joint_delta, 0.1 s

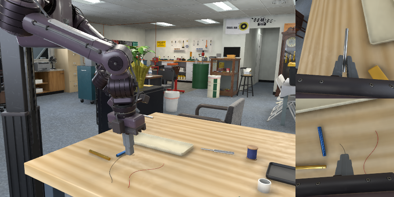R joints 33 67 -53 72 -62 -6 -147, 448 -470 42, 10 12 -99, 78 -62 0, 0. L joints 52 5 -105 85 -5 -73 -119, 456 -131 78, 72 -11 -68, -57 -65 -51, 9. Torso joints 898. Camera 486 -1172 334, 2 98 -18, 100 -2 1

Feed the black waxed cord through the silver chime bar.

R502498502500498501506503 L500500500500499502499491
